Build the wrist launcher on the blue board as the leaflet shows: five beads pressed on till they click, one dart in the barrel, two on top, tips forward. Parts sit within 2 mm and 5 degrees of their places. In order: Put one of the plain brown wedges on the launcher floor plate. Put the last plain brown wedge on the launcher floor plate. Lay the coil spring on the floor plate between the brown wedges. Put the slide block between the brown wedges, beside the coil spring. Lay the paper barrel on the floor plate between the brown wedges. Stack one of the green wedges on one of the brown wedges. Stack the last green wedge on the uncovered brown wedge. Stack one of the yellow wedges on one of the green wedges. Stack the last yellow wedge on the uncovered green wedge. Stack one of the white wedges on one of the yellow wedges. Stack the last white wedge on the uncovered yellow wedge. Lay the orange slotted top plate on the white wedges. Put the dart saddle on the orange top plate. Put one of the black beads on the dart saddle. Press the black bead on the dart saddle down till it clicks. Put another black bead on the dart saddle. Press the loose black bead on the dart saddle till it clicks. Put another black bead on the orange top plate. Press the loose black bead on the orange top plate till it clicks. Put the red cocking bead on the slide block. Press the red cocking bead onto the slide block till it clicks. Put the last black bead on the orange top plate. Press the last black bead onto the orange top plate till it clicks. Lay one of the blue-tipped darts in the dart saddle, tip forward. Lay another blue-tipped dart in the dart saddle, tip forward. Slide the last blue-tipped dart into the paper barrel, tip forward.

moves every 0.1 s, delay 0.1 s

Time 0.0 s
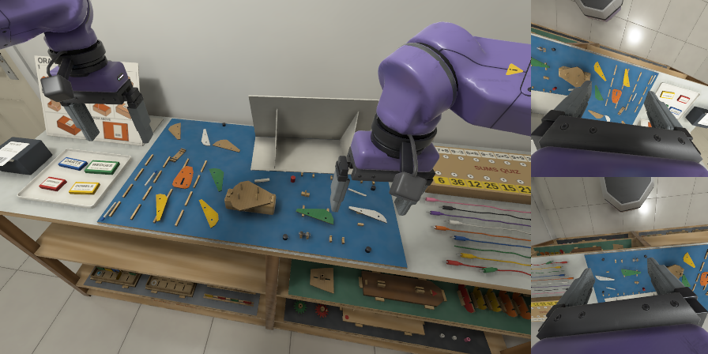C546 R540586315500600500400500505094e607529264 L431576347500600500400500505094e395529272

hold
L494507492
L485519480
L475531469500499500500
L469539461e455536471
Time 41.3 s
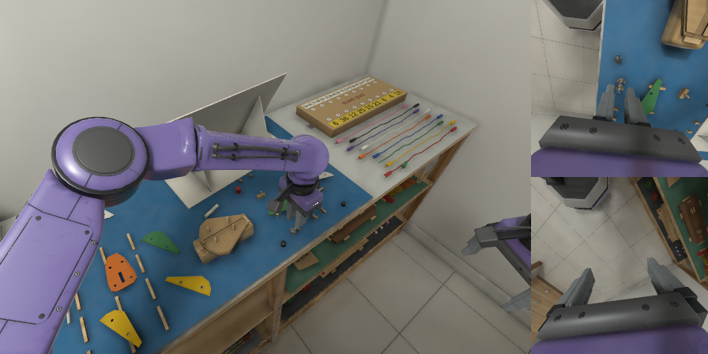C546 R604623302500600499483501598094e633588227 L518640346500600500440500580021e450555307

hold
hold
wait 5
L497507498500500500496
L494515497
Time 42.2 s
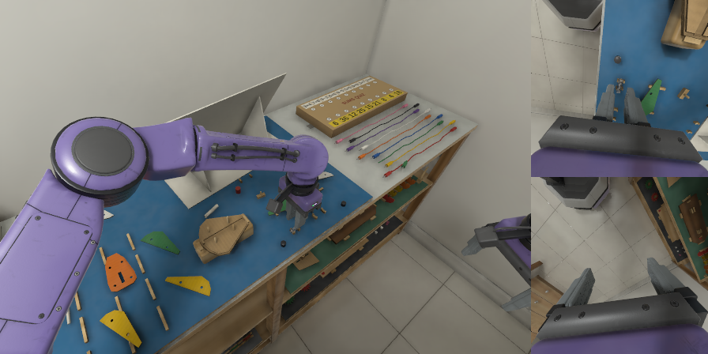C546 R604623302500600499483501598094e633588227 L517640346500600500440500580021e450555307

L493523496
L494524497
L497522498
L499518499
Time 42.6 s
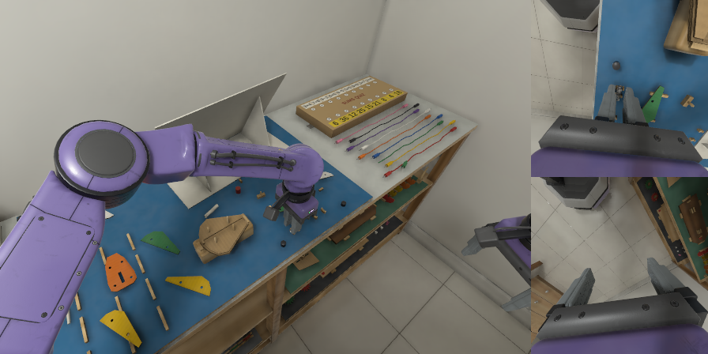C546 R604623302500600499483501598094e633588227 L515648344500600500440500580017e449558308

L500513500
hold
L500502500501500499500
hold
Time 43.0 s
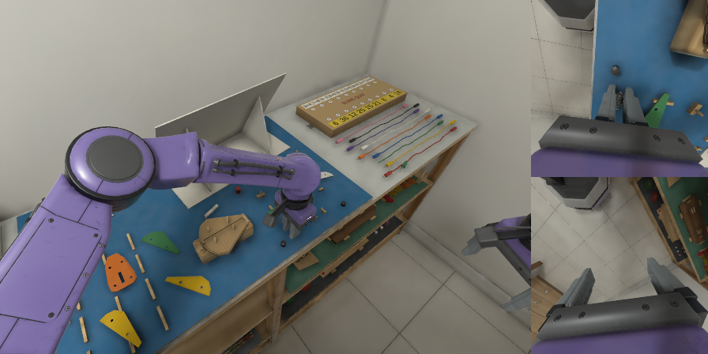C546 R604623302500600499483501598094e633588227 L515651345500600500440500580017e450559308

L500500500500500499489
hold
hold
hold
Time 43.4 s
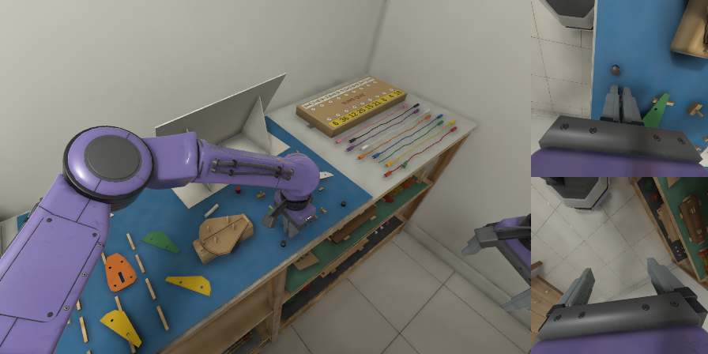C546 R604623302500600499483501598094e633588227 L515651344501600500440501580009e449559308

L500500500500500501497
L500500500500500500497
hold
hold
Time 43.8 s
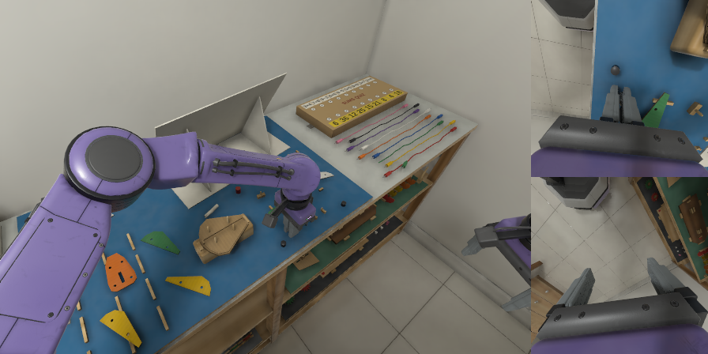C546 R604623302500600499483501598094e633588227 L515651345501600500440500580009e449559308

hold
L500493500e497498500
L498485499e494492499
L489468497e484480497
L478456494e473470494
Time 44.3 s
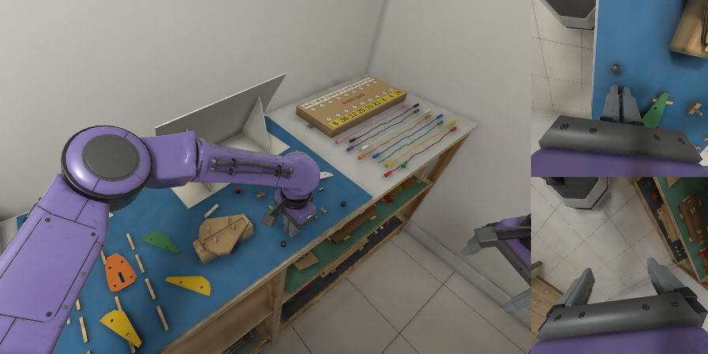C546 R604623302500600499483501598094e633588227 L515649344501600500440500580009e447557308

L465449491e460464490
L456450488e452465487
L445460486e445469484
L438472484499501501500e441475481
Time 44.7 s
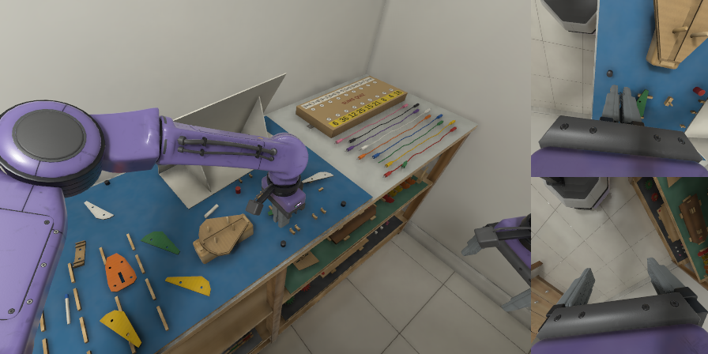C546 R604623302500600499483501598094e633588227 L502631341501600501440500580009e432545304

L433485482e439483479
L431493481e438490476
L430498481e438497473
L431502482e441502471
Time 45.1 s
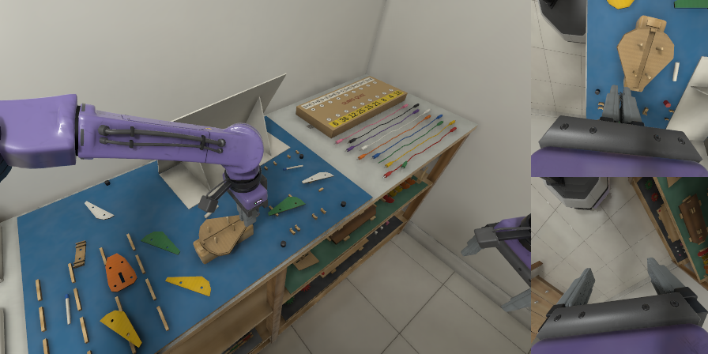C546 R604623302500600499483501598094e633588227 L482627335501600501440500580009e412541296

L441509484e451507475
L455514488e464509482
L474513492
L488508497
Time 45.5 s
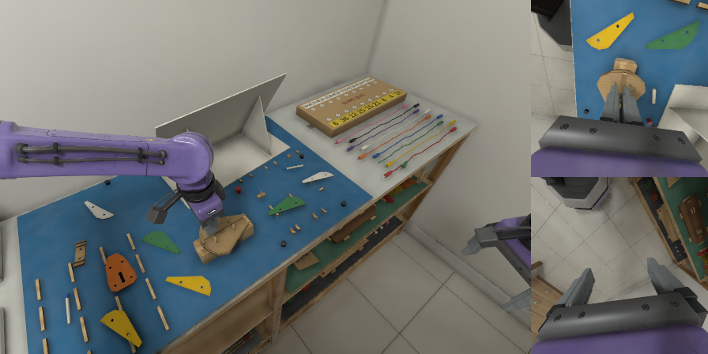C546 R604623302500600500483501598094e633588227 L463631330501600500440500580009e398543288

hold
hold
hold
hold
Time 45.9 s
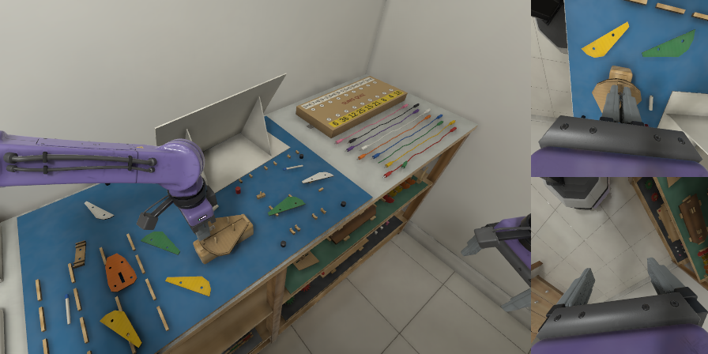C546 R604623302500600499483501598094e633588227 L462631330500600500440500580009e397543288

hold
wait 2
L500510500
L500519500
L500525500
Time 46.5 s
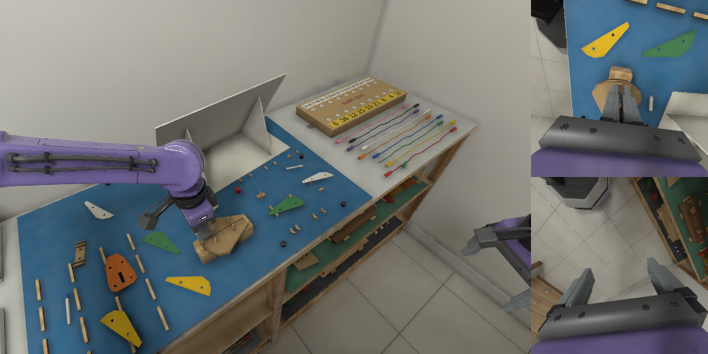C546 R604623302500600500483501598094e633588227 L462634330500600500440500580009e398544289

L500521501501499500500
L499514500
L498506499
L499502498500500500500
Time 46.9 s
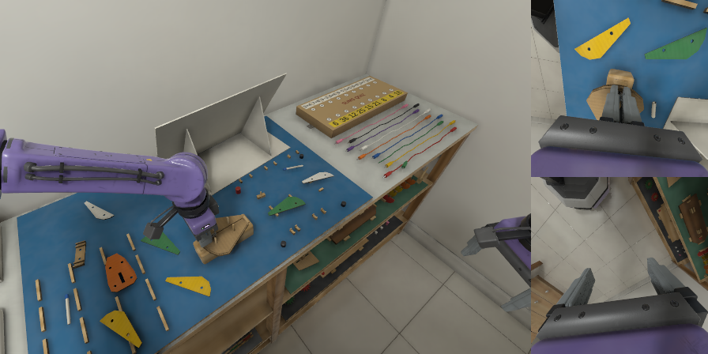C546 R604623302500600499483501598094e633588227 L462640330500600500440500580009e399546291

hold
hold
L500500500500500500507
hold
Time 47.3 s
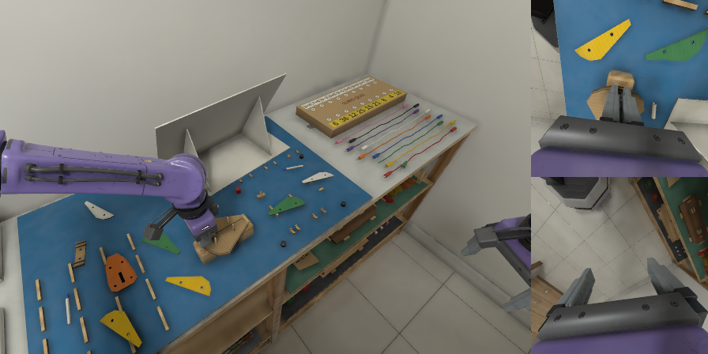C546 R604623302500600499483501598094e633588227 L462640330500600500440500580016e398546291

hold
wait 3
L500493500
L500486500e496498495
L500478500
